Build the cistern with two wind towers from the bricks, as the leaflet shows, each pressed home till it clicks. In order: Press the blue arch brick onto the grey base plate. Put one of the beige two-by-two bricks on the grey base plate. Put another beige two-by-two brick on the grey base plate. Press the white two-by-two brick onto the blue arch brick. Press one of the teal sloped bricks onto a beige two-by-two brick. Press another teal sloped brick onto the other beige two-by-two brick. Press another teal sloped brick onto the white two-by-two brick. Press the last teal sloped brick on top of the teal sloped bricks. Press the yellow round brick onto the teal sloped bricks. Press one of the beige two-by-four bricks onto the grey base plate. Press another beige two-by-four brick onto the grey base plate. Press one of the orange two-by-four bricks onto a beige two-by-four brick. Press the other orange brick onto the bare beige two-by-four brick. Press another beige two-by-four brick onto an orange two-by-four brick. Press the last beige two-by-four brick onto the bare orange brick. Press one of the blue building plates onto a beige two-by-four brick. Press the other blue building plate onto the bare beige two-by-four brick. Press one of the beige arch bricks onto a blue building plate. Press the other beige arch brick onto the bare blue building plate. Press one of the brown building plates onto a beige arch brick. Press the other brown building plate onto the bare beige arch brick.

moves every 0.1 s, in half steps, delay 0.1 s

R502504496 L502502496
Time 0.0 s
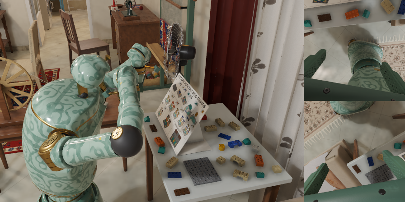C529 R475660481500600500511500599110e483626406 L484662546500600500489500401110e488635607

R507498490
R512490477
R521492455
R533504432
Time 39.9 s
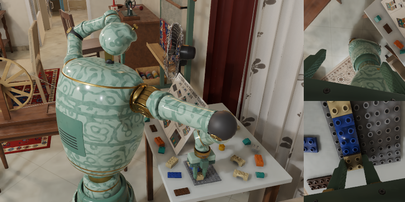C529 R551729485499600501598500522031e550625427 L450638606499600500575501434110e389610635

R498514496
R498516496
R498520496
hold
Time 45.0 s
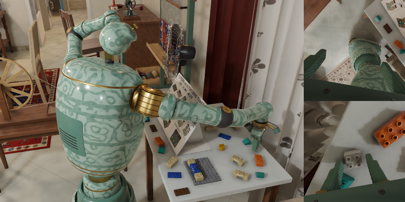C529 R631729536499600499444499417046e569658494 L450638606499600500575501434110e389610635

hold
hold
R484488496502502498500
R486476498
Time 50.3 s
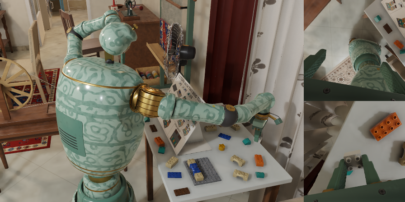C529 R631716537501600500444501417031e571653488 L450638606499600500575501434110e389610635

R488478498e488482556 L498480494e506484498
R488462500e482464564 L498468494e504468494
R482456504e480458568 L496464494e504464494
R482468502e478464574 L498474496e506472496
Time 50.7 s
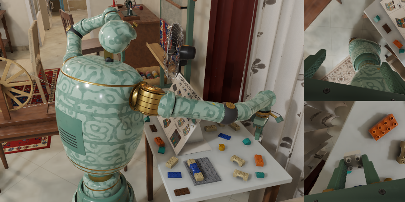C529 R631712536501600500443500418031e570649489 L450634606499600501575501434110e388606633

R484488500e482480572 L502490498
R484500498e488494560
R486502492 L500502498
hold
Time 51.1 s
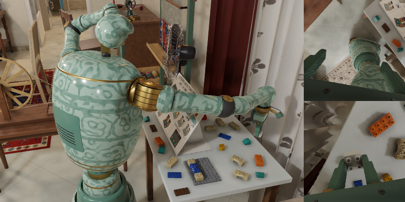C529 R631709537501600500444500417031e568644492 L450630606499600500575501434110e387601632

hold
R476488496502500498500
R468484488502504498500
R452492478502510500500
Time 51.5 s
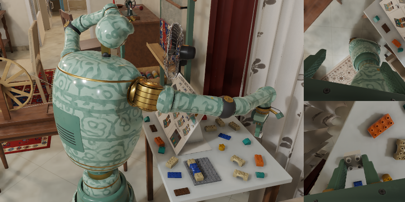C529 R630708536501600500442500418031e569645489 L450630606499600500575501434110e387601632

R432502478502514500500
R420510468502518500500
R412514458502522502500
R406516454502524504500
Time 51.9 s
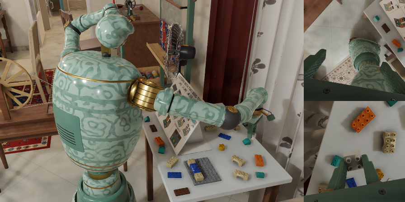C529 R618708531503600500434502425031e568647471 L450630606499600500575501434110e387601632

R404518452502524504500
R404518454502524502500
R404516454500526502500
R404516452500526502500
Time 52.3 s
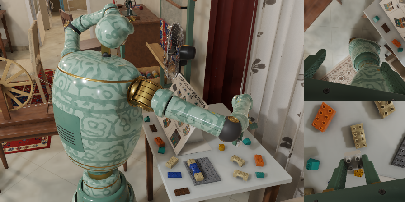C529 R598711521502600500422502437031e564646452 L450630606499600500575501434110e387601632

R404516450502524502500
R404516450502524502500
R406516450500526502500
R408516450500524500500
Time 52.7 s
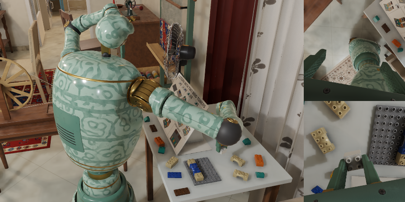C529 R578714511502600500412502453031e559639440 L450630606499600500575501434110e387601632

R406516450500524500500
R410518452500524502500
R414520456500522502500
R434522466500516500500
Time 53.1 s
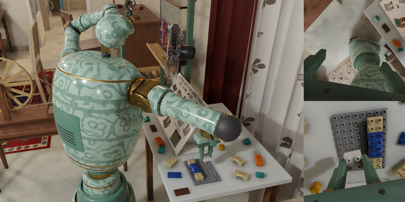C529 R558717502501600500405501470031e556630433 L450630606499600500575501434110e387601632

R458524476500510500500
R480520486
R492510492500502500500
hold
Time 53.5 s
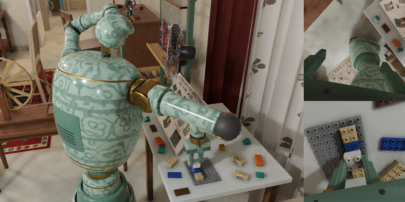C529 R548721497500600499403500478031e555629432 L450630606499600500575501434110e387601632

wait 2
R500502496
R502502494
R502502492
hold
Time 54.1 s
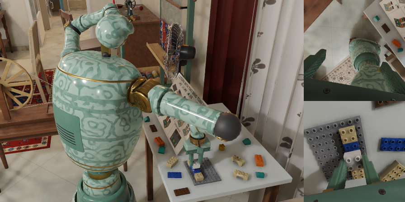C529 R548721497500600499402500478031e555629432 L450630606499600500575501434110e387601632

hold
hold
R498506502
R498510506
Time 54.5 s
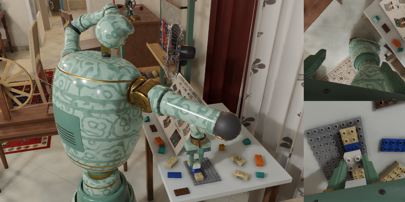C529 R549722497500600499402500478031e555629432 L450630606499600500575501434110e387601632

R498510502
R498510498
R498512496
R498512496
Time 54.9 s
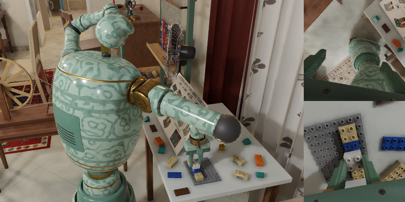C529 R548723498500600499402500478031e556632433 L450630606499600500575501434110e387601632

R498514496
R498516494
R498520494
R498524494502500500500
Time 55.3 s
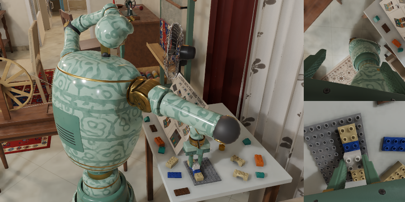C529 R548724498501600499402501478031e556633433 L450630606500600500575501434110e387601632

hold
R498516496
hold
hold
R498508496
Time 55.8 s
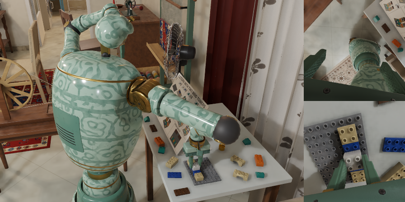C529 R548725498501600500402501478031e556633433 L450630606500600500575501434110e387601632

R498502496500498500512
R498500496
hold
hold
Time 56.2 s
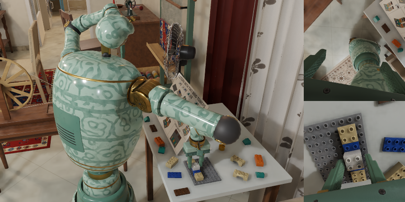C529 R548725498500600500403500477043e556633433 L450630606499600500575501434110e387601632

R500500494
R500486496
R502468500500502498500
R512446514500504498500
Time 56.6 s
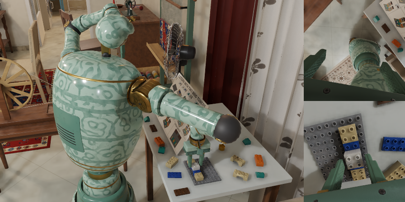C529 R548723498501600500403500477043e556632433 L450630606499600500575501434110e387601632

R522428528500506500500
R524418538500508500500
R522414546500508500500
R514410546500510500500
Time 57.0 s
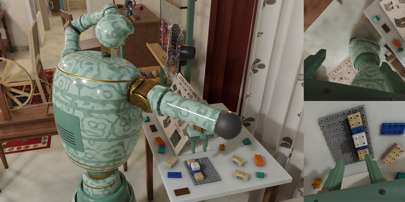C529 R553706505501600500402501482043e556628433 L450630606499600500575501434110e387601632

R508410544500512500503
R494412546500510500500
R480418552502506500500
R460440562e544562614
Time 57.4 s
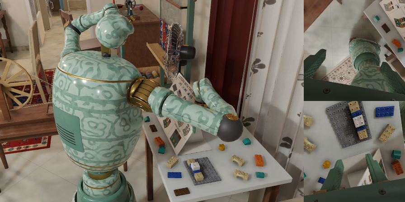C529 R553686516501600499401501489046e560635440 L450630606499600501575501434110e387601632

R444466572500496500500
R438504574500490500500
R436536568500488500500
R438558560500490500500
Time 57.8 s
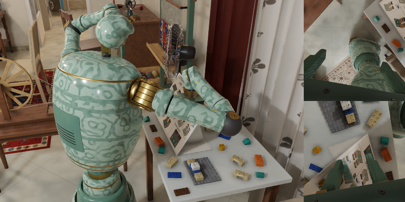C529 R542682531501600500401501485046e567646462 L450630606499600501575501434110e387601632

R440568554502492500500
R442572548502492500500
R446568542502494500500
R458554530502496500500
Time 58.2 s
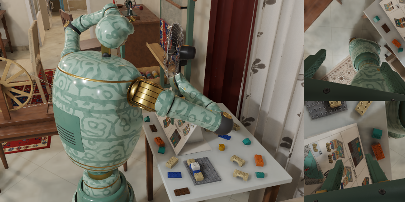C529 R530696543501600499402501479046e565657480 L450630606499600501575501434110e387601632

R472538520
R486520508
hold
hold
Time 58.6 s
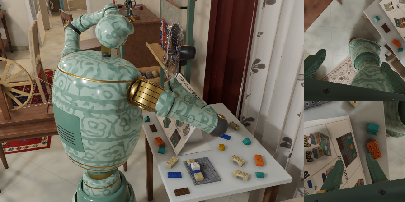C529 R525703547501600500402501478046e562663486 L450630606499600500575501434110e387601632

hold
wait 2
R496500500
hold
hold
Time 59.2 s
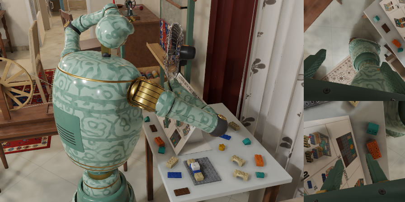C529 R525703547501600500402501478046e562663486 L450630606499600500575501434110e387601632

hold
B500503498
B502514492
B504528483
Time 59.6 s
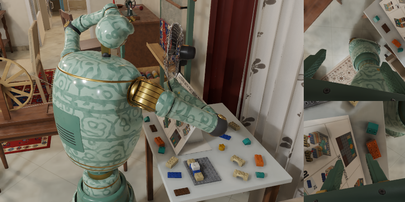C529 R524703547501600500402501478046e562663486 L450630606499600501575501434110e387601633

B505539476
B506548471
B507551469
B507549469
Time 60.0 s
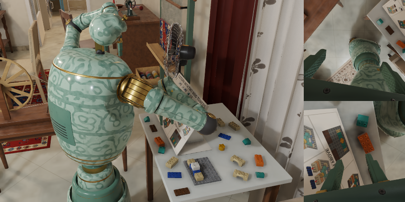C529 R516703553501600500401501485046e550663490 L446630617499600501571501429110e385601648

B506543473
B505533481
R499502496 B503519489
hold
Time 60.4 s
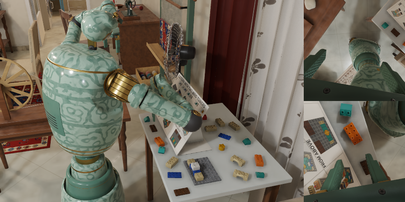C529 R508702561501600500400501493046e536663495 L443630631500600500565500424110e385601665

hold
hold
hold
hold
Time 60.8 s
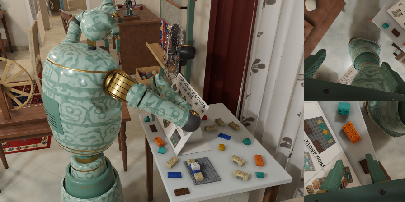C529 R508703561501600500400501493046e535663496 L443630631499600501564501423110e385601667

hold
hold
hold
hold
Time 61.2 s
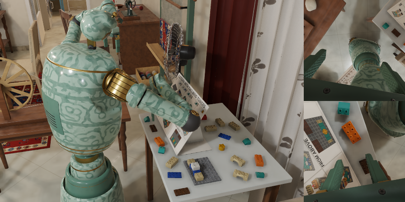C529 R508703561501600500400501493046e535663496 L443630631500600501564501424110e385601667

R495494505500492500500e507490517 L496504499
R490492516500480500500e511480531
R483502533500462500500e508486549 L497502496
R477514550500444500500e506486566
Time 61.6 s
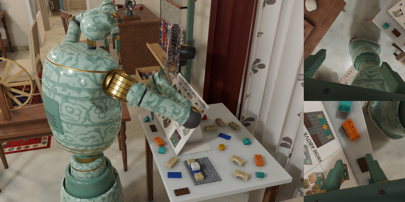C529 R507702564501600500402501483046e537661498 L443631632500600501564501423110e385602667

R473522559500432500500e503482574 L499500496500500500500
R471526563500428500500e500474579
R469528563500426500500e498468581
R469528563500426502500e492474578
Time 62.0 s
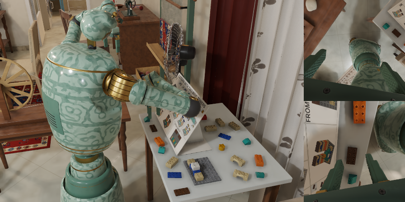C529 R501707577501600500423501436046e537656513 L443631632499600501564501424110e385601667

R469530563500428502500e483488573
R470530565500426500500
R470528565502426500500
R471528563502426502500
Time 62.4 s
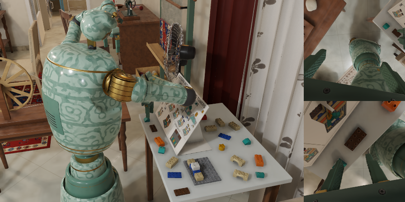C529 R495713592501600499468499405046e534652530 L443631632499600501564501424110e385601667

R471530559500430502500
R474530553500438500500
R481528535502458500500
R489526520502476502500
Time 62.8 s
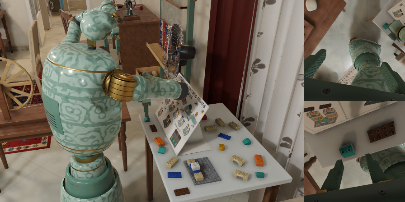C529 R490719604500600499517499401046e527651543 L443631632499600501564501424110e385601667

R493516507502490502500
hold
hold
hold
R504510499
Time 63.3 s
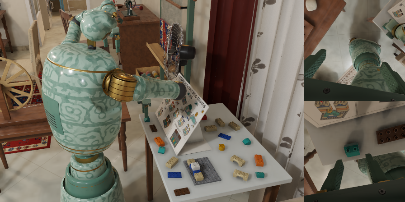C529 R489722606500600500523500403046e525652545 L443631632499600501564501424110e385601667

R507520503
R505530503
R502536500
R500534498
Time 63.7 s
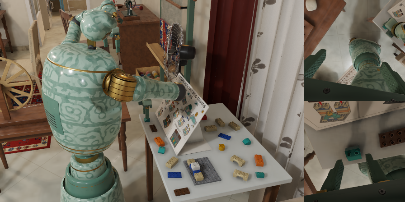C529 R490726607499600500523500403046e524654545 L443631632499600501564501424110e385601667

R497528496
R497516496
R498504498500500498460
R498500498500500498460
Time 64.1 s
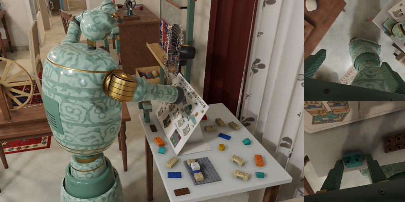C529 R490732607499600500523500403046e523658544 L443631632499600501564501424110e385601667

R498500498500500500466
hold
R497498496
R499486494500502500500
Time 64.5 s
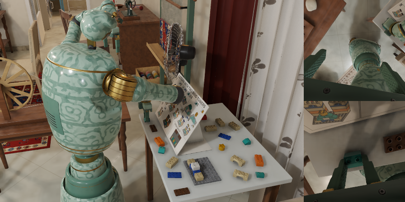C529 R490731607500600500523500403031e523657545 L443631632499600501564501424110e385601667

R502474486500508500500
R512470460500518500500
R522472434500530500500
R527480415500538500500
